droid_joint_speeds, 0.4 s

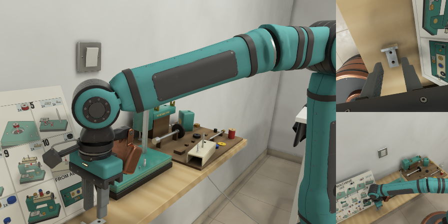R joints -57 6 103 0 71 144, 408 536 47, 0 0 -100, 100 5 0, 32. Base. Camera -19 846 405, 61 -75 -27, -76 -65 7

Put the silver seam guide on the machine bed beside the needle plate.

[0.00, 0.03, 0.09, 0.00, -0.12, 0.00, 0.71, 0.000, 0.000, 0.000]
